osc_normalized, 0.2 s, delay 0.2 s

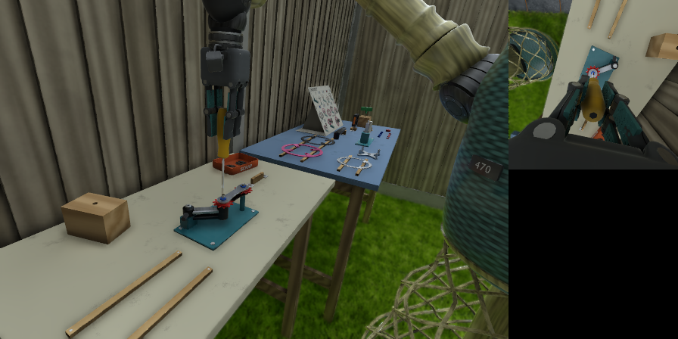R 663 -112 246, 0 0 -100, 90 -43 0, 25. Camera 609 415 369, -2 -93 -38, -100 0 6

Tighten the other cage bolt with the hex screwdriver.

[0.002, 0.003, 0.000, -0.002, 0.000, 0.638, 1.00]
